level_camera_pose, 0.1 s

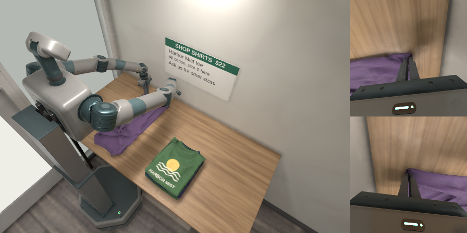R -29 1302 1175, -16 99 2, -57 -7 -82, 5. L -200 1302 1298, 9 99 -12, 57 5 82, 6. Base. Camera 1319, 3 78 63, 100 -4 0
R493826544484599502443493418005 L450825574509599488557505582006 B500500500

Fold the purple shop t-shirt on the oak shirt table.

R493827543484599502443493418006 L449827574508599488557505582006
